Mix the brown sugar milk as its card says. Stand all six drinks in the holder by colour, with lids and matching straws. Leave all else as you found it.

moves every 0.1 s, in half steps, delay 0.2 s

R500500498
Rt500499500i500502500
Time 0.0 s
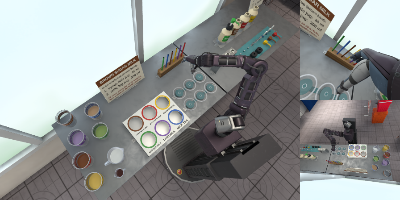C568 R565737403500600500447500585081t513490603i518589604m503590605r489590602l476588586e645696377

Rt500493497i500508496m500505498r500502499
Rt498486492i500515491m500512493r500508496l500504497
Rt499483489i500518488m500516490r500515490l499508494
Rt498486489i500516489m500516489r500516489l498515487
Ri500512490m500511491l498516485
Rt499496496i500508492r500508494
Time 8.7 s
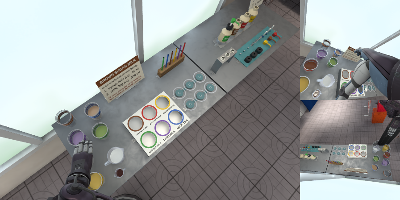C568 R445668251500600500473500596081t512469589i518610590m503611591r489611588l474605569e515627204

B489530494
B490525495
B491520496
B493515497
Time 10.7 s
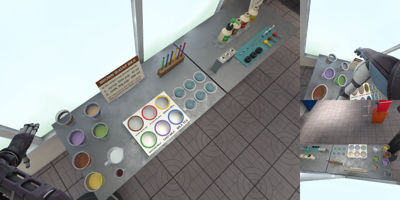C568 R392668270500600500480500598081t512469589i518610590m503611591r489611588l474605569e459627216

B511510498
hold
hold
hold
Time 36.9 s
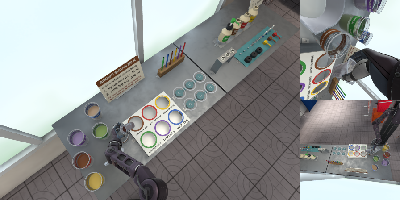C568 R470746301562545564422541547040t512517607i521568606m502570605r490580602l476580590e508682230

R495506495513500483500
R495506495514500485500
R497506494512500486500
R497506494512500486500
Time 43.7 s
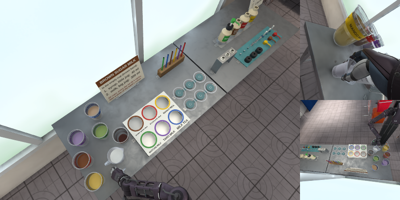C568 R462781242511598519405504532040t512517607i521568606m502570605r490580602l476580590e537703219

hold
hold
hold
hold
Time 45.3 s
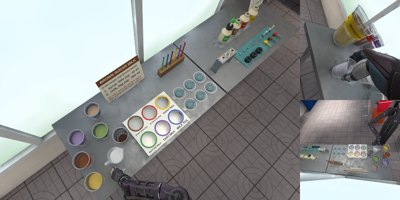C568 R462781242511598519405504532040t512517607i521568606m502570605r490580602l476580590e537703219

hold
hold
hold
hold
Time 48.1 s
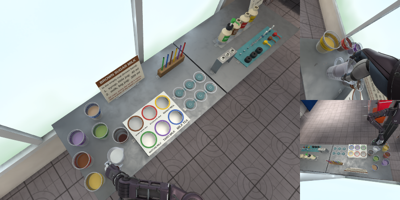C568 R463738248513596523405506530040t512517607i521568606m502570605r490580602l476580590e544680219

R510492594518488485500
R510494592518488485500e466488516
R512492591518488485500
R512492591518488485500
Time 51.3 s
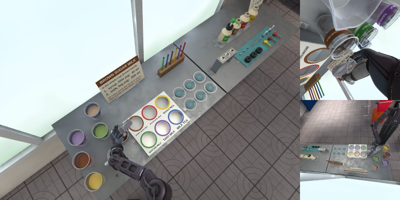C568 R468749302549518585419547536040t512517607i521568606m502570605r490580602l476580590e514695228

R497502494514500489500
R497500494515500491500
R497500494513500492500e486506500
R497500494509500494500
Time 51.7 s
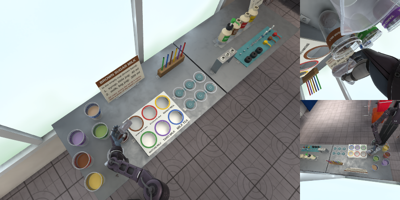C568 R467750301549506587423549541040t512517607i521568606m502570605r490580602l476580590e512698228

hold
hold
hold
R500498498
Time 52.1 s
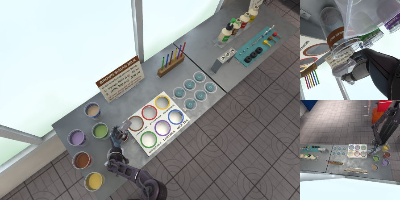C568 R467750301550498587425549544040t512517607i521568606m502570605r490580602l476580590e510699228

hold
hold
hold
hold
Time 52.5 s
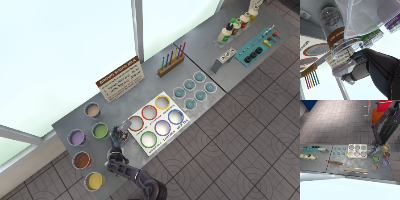C568 R467750301550499587425549544040t512517607i521568606m502570605r490580602l476580590e510699228

hold
hold
hold
hold
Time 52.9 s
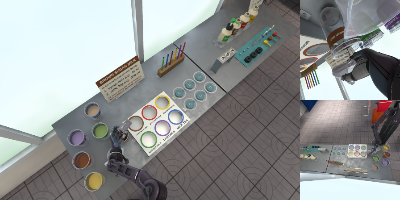C568 R467750301550499587425549544040t512517607i521568606m502570605r490580602l476580590e510699228

hold
hold
hold
hold
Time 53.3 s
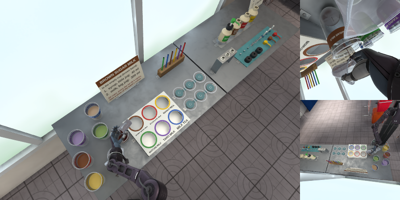C568 R467750301550499587425549544040t512517607i521568606m502570605r490580602l476580590e510699228

hold
R502496498493496505500
R504494499486494513500
R506490501479496518500
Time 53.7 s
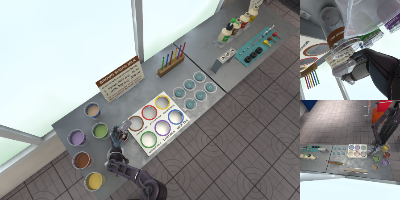C568 R467750301550499587425549544040t512517607i521568606m502570605r490580602l476580590e510699228

R507488503473498521500
R505484505471500521500
R503484506469500522500
R503482504469500522500
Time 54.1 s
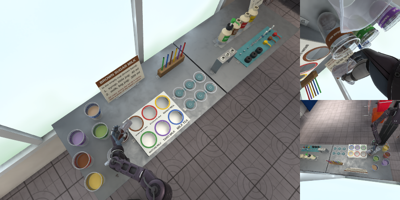C568 R468749302546516587418546535040t512517607i521568606m502570605r490580602l476580590e515695228

R502474500471500521500
R499448484477502518500
R496424464480506516500e532440496
R493434438479508518500
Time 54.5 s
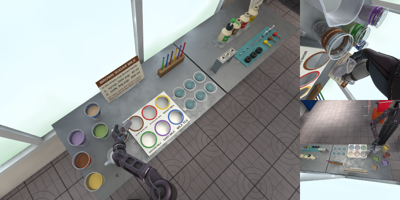C568 R469747302542540581412540526040t512517607i521568606m502570605r490580602l476580590e520689228

R492460420475510523500
R493482412472512525500
R492492410470512526500
R490494410470512526500
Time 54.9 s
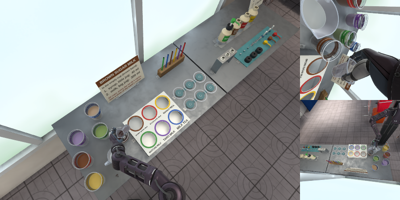C568 R467736292539558572408531524040t512517607i521568606m502570605r490580602l476580590e527680226

R490496410470512527500
R490496410470512527500e536496484
R492498408470512527500
R492498410470512526500
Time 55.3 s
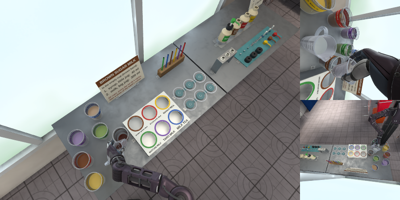C568 R466735274531577555406519527040t512517607i521568606m502570605r490580602l476580590e535679223

R493502412470512526500
R493516412470512526500
R492534418474510523500
R494564440481508518500
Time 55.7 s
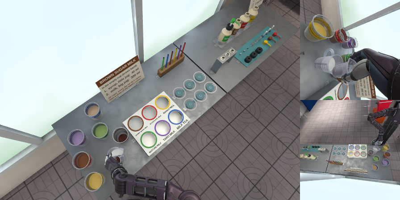C568 R464735255519591536405507532040t512517607i521568606m502570605r490580602l476580590e542680220

R496590464488504510500
R497606482493502505500e490546502
R499610494e484548503
R500612498e480556501
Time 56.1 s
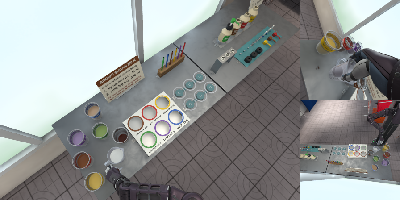C568 R463747243509597521407500536040t512517607i521568606m502570605r490580602l476580590e545687218

R499608496e480558499
R499590496e482548499
R500568498
R500546498
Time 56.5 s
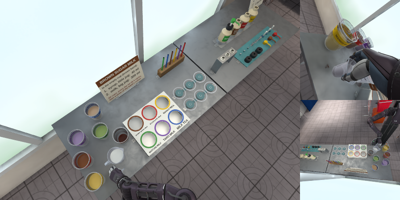C568 R462769242508598520407500537040t512517607i521568606m502570605r490580602l476580590e541697219

R500532498
R500516498
hold
hold
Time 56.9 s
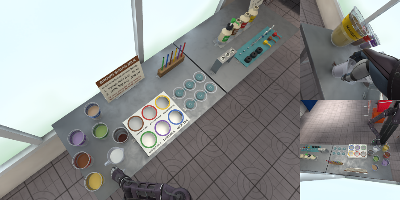C568 R463781242508598520407500537040t512517607i521568606m502570605r490580602l476580590e538704218

hold
hold
hold
R498500498
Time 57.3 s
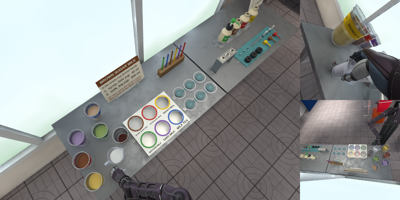C568 R463781242508598520407500537040t512517607i521568606m502570605r490580602l476580590e538704218

hold
Rt497490499i500508500m500508501
Rt496485499
Rt497485498m500508500
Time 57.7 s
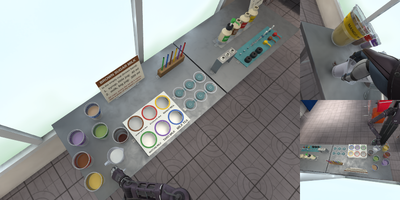C568 R463782242508598520407500537040t512517607i521568606m502570605r490580602l476580590e538704218

Rt498485497i499507499m500506499
Rt499492498i498505500m501502499
Rt499496499i498503500
Rt500501500m501499500
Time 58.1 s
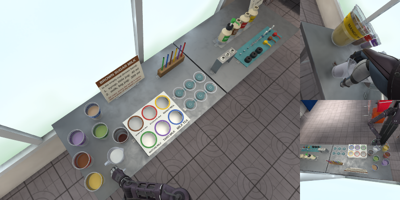C568 R463781242508598520407500537063t509502605i520576606m502579606r490580602l476580590e538704218

Ri499499500m500499500
Rt500502500
Rt500502500
hold
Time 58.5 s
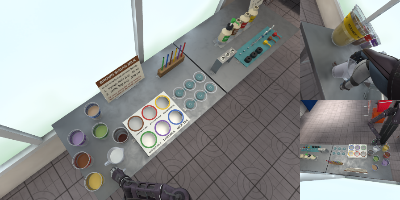C568 R463781242508598520407500537068t508499604i518579606m503579605r490580602l476580590e538704218

hold
R497468494
R496434489
R494408487
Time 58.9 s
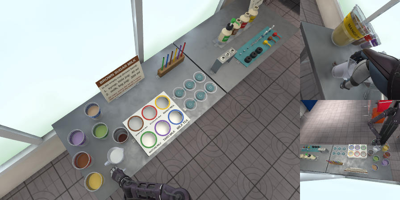C568 R463781242508598520407500537066t508501604i518579606m503579605r490580602l476580590e538704218

R493408485
R494436489
hold
hold
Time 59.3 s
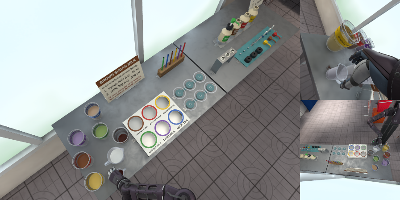C568 R462766240508598520407500537065t508501604i518579606m503579605r490580602l476580590e542697218

R500500500
hold
Rt505488498i500512498m500513499r500512500l500509495
Rt504479494i500524490m500522493r500522493l500517489
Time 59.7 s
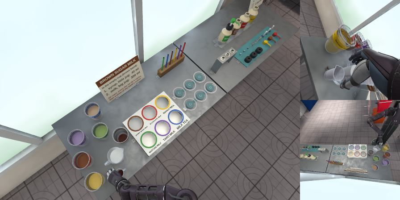C568 R462763239508598520407500537065t508501604i518579606m503579605r490580602l476580590e542695218

R498500498t503474489i500528484m500529486r500529486l498523482
Rt500480489
Rt499487490i500510492m500511492
Rt501494494i500504497m500504496l499504495
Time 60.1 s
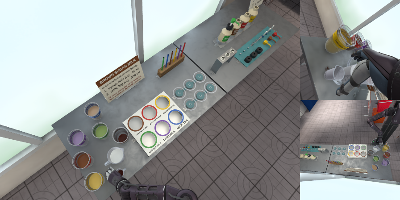C568 R462763239508598520407500537081t512482600i518599598m503599599r490600596l476595580e542695218

hold
Rt501498498
hold
R498476498t500499499
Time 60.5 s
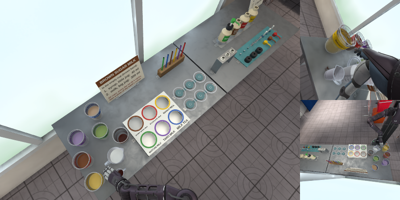C568 R462763239508598520407500537081t512470590i518610590m503610591r490611588l474604572e542695218

R498434498e512462500
R500422498e510454500
R500452498e508474499
Rl500501498e502492500
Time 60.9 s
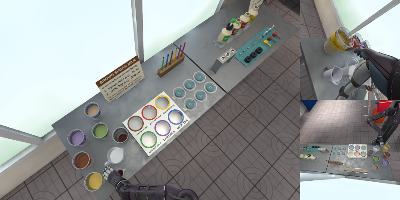C568 R461758239508598520407500537081t513469589i518610590m503610590r490611588l474604571e543692218

hold
hold
hold
B500496503
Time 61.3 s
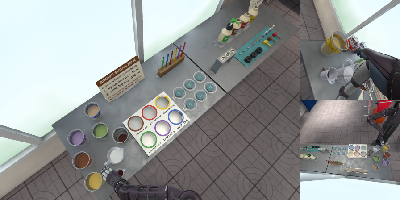C568 R462752239508598520407500537081t513469589i518610590m503611590r490611588l475604571e544688218

B500488510
B500479517
B499471524
B499463530
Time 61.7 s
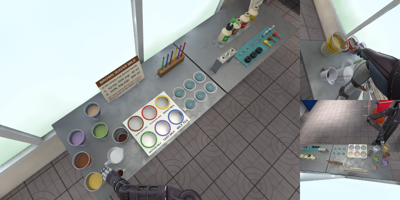C568 R461751240508598520406500535081t513469589i518610590m503611590r490611588l475604572e545688220

B500456536
B500450541
B500446545
B500442548
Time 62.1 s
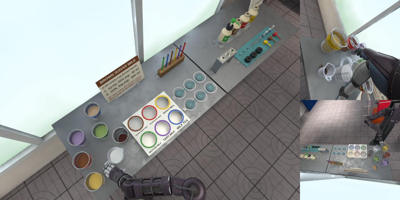C568 R465751245506598521404500528081t513469589i518610590m503611590r490611588l475604572e549688232

B501439550
B501438551
B501438552
B501439551
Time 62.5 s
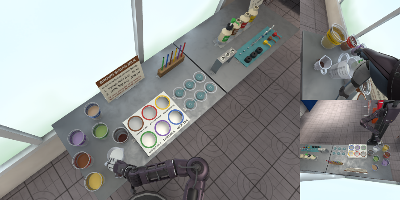C568 R469752253503598521401500514081t513469589i518610590m503611590r490611588l475604571e554688252

B500443548
B500446545
B500451540
B500456535
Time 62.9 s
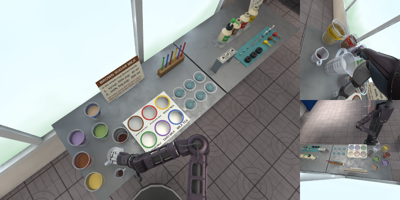C568 R472752263500598522400500500081t513469589i518610590m503611590r490611588l474604571e556688274

B500464530
B500471524
B500479518
B499488510
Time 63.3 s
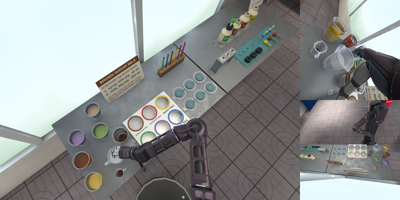C568 R473752270497598521401500489081t513469589i518610590m503611590r490611588l474605571e555688290

hold
hold
hold
hold
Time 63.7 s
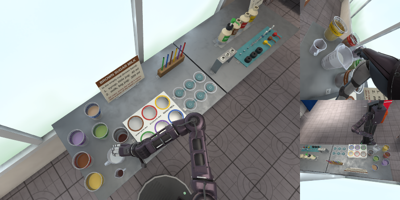C568 R473752273497598521401500485081t513469589i518610590m503611590r490611588l474605570e555688295

hold
R502500500
hold
hold
